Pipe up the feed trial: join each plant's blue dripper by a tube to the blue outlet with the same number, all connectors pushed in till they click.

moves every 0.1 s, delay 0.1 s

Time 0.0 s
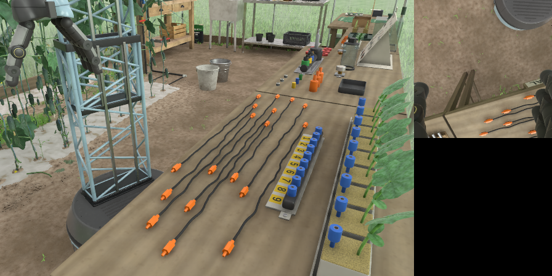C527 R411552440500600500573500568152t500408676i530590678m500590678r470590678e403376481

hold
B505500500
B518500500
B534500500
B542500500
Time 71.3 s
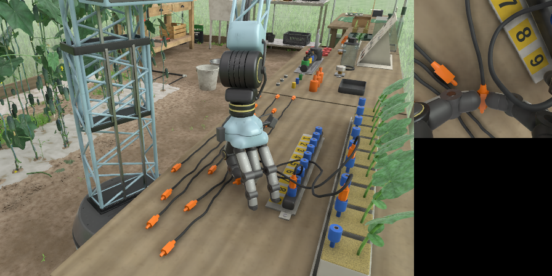C527 R523616424505599491545490412005t500485658i530593677m500513661r470593677e527455498

R501459499500501499500i500499500r500501500
R502451500500502496500t500510494i500503499r500503499
R505449498498506490500t500512493m500480488r500503498e479448499
R508454497498510485500t500515491i500503499m500476484r500503499e468446489
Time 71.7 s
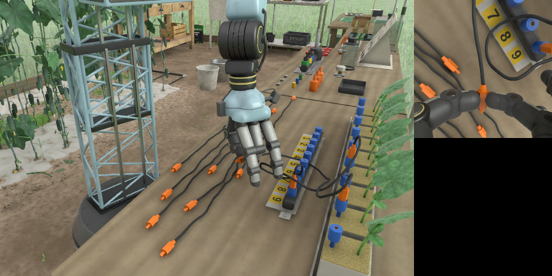C527 R524599424509599490543487411005t500484658i530592677m500513661r470592678e526442503

R510470497498511483500t500517489i500502499m500473481r500502499
R510487498498511483500t500519487m500470478e467474476
R510498499497510484500t500520486m500468475e467484471
R510499498497510484500e475492477
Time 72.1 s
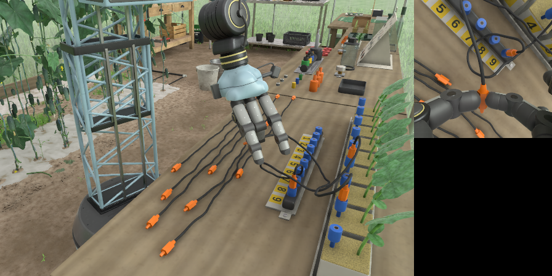C527 R529588423529594483524476406005t500485658i530594676m500513661r470594677e513425496

R509499498497510484500
R510500499497510484500
R512500498497512482500
R512500498496514479500
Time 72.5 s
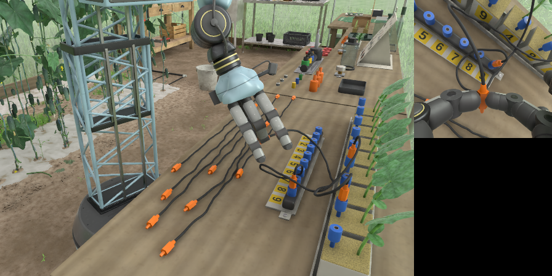C527 R533587422546585474504468405005t500485658i530594676m500513661r470594677e508424490

R514499497495515476500
R515500498495515475500e509528492
R516500497495516475500
R516501498495516475500
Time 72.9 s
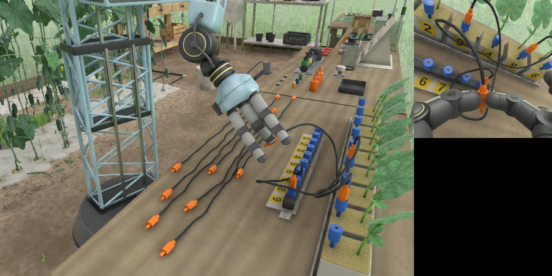C527 R540587421564564457473467410005t500485658i530594676m500513661r470594677e511432488

R517500498495516474500
R518500499495516474500
R518500499495516474500e504540488
R518501499495516474500e505542490
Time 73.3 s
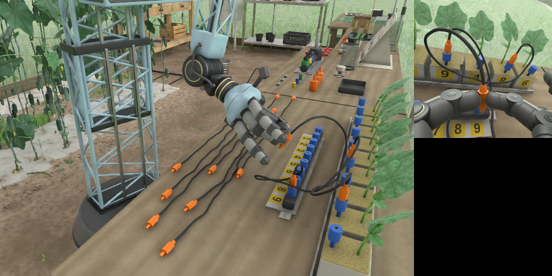C527 R547586419569537438443476421005t500485658i530594676m500513661r470594677e512445483

R519506499495516475500
R519513499495515475500
R514522499496512480500
R508531500498507488500
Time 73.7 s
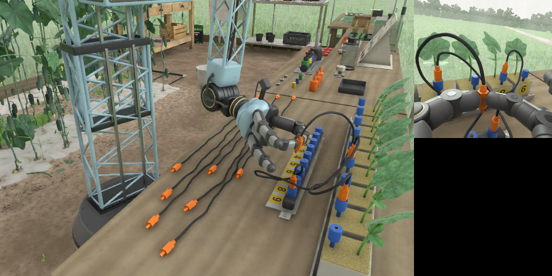C527 R554588418562510422422495438005t500485658i530594676m500513661r470594677e514463479

R504531501
R501526501499500498500
R500516500
R500508501t500517489i500498501m500472480r500499501
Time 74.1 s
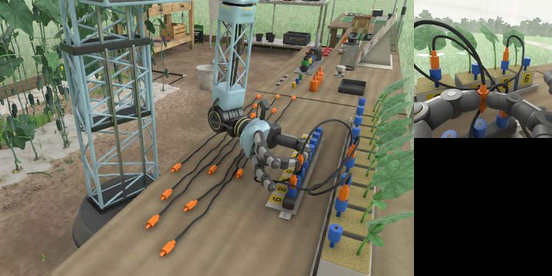C527 R555600418559504419419500441005t500485658i530594676m500513661r470594677e513480477

R500501500501500500500t500514492i500494502m500476485r500494502
Rt500511494m500481489
Rt500510494i500499501m500483490r500498501
Ri500503499r500503499
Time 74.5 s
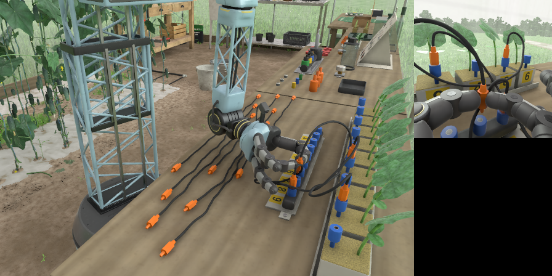C527 R555601418559505420419500441005t500485658i530590678m500513661r470589678e513482477

hold
R500500500
R501503501i500502499r500502499
R501506501
R501506501e503506503
R501505500
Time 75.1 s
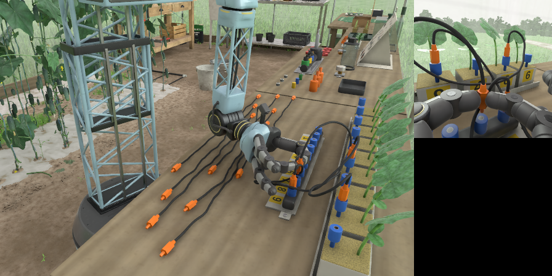C527 R556602418559505420419500441005t500485658i530593677m500513661r470593677e513483477

R501506501
R501506500
R500507500
R500507500
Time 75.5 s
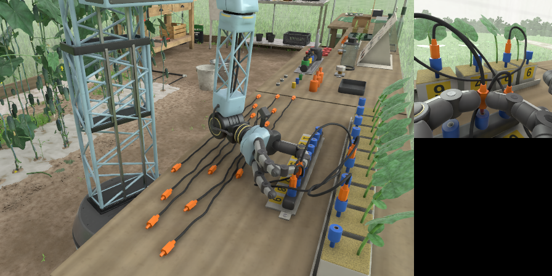C527 R556604418559505420419500441005t500485658i530593676m500513661r470593677e514486477

R500508500t500512493i500501500m500479487r500501500
R500508500t500514492m500476485
R500508500t500516490m500474482
R500509500t500518488m500471479
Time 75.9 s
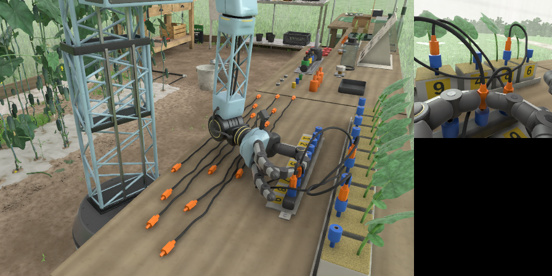C527 R556606419559504420419500441005t500485658i530595676m500513661r470595676e514487477

R500511500t500519487m500469477
R500512500t500520486m500467475
R500513500
R500511500
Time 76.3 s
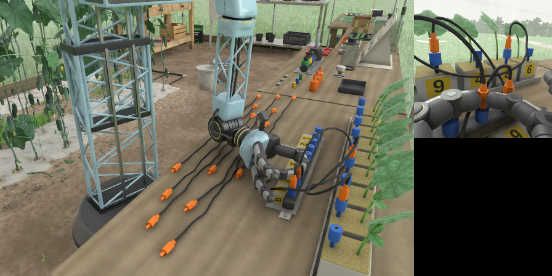C527 R556607419559504420419500441005t500485658i530595676m500513661r470595677e514489477

R500513500
R500514500
R500514500
hold
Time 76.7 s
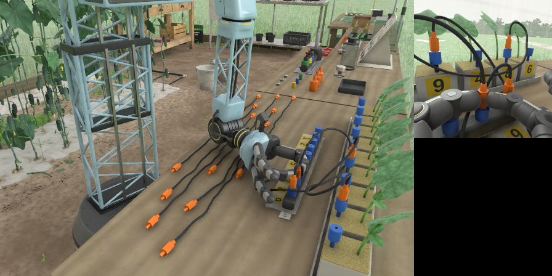C527 R556607419559504419419500441005t500485658i530595676m500513661r470595677e514490477

hold
R500507499t500517489i500503499m500471479r500503498
R500501499t500507495i500514492m500485489r500514492
R500499499t500493500i500517491m500504497r500524486
Rt500489502i500520487m500511499r500521487
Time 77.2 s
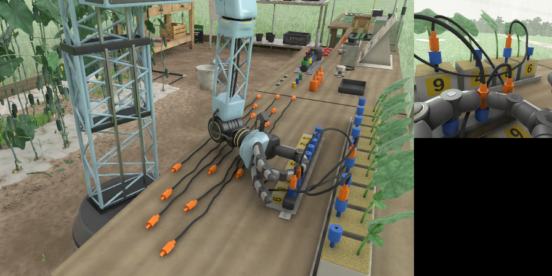C527 R556607419559505420419500441005t500484658i530603672m500513661r470603672e513489477

Rt500488502i500517488m500512500r500515488
R499499502t500496500i500512490m500503501r500506494
R492497511t500497500i500507494m500500501r500508493
R484494522502500502500t500498499m500498500r500507494e503488503
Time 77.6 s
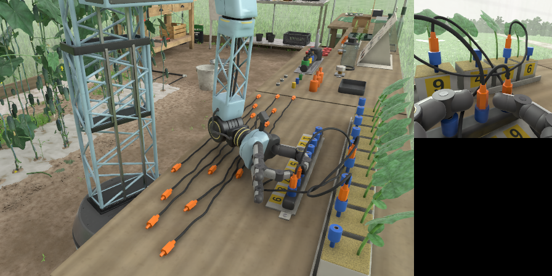C527 R555607419559505420419500441023t500476658i530622659m500522660r470618663e513488477

R476490533508500506500t500499500i500505496r500505496e505469503
R472487540515500510500t500501500r500502498
R472488540519500513500t500502500i500502498
R476484534519500514500
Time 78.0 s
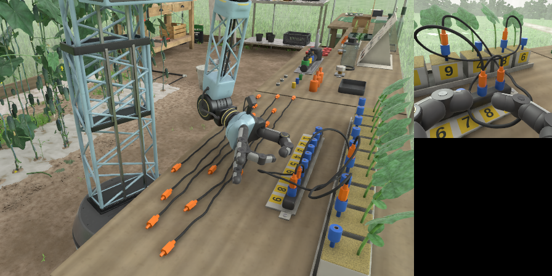C527 R545603433558522421419501441023t500475658i530625657m500521660r470624658e514476478

R482482525519499515500e491431507
R488479516518499514500
R492477510517498513500
R492483505513490512500
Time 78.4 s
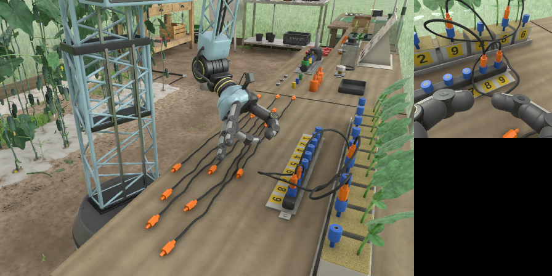C527 R538596443551552431420500440021t500476658i530625657m500521660r470625657e511449480

R491490499508480510500
R490497495504473508500
R491499494502472506500e470487481
R492499495501472506500e474490484
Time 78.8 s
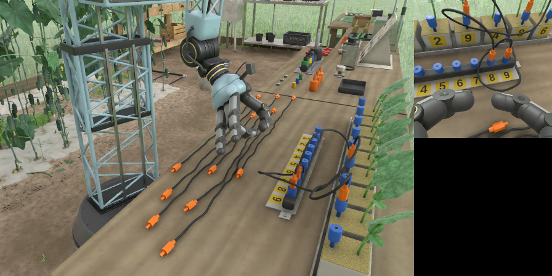C527 R535593443559565452440496420021t500476658i530625657m500521660r470625657e500433477

R492499495500471507500e475489486
R492499494499471509500e477489489
R492500494499472510500e482489493
R493499494498472511500e487490497
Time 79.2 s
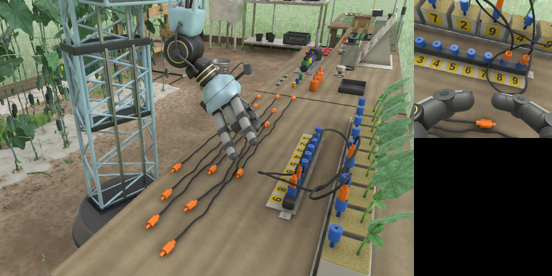C527 R532593442566571477476491403021t500476658i530625657m500521660r470625657e491429472

R494499494496473512500e493490501
R493499494495473512500e499491505
R494499494495474513500e505492508
R495499496494475514500
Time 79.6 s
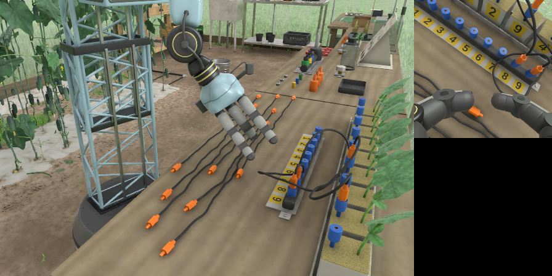C527 R528593440559581497516484403021t500476658i530625657m500521660r470625657e488425472

R496499496492475514500
R495500497492476514500
R495499497491476514500
R496499498490477514500
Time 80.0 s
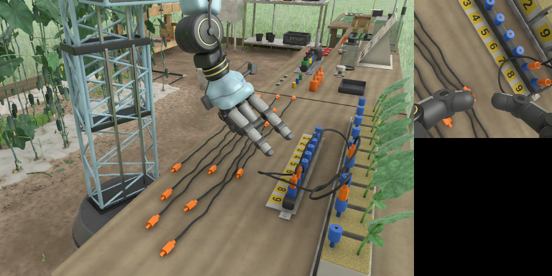C527 R526593439541591505552481417021t500476658i530625657m500521660r470625657e494423478

R496499498489477514500
R496503499489477515500
R496507499489478515500
R497520499490482512500
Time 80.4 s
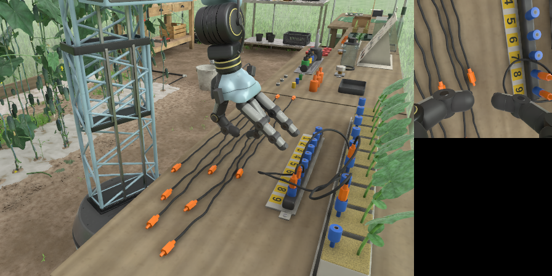C527 R523593438521598501580483442021t500476658i530625657m500521660r470625657e505422488

R497534500493487509500
R498540500496493505500
R499534500
R499520501
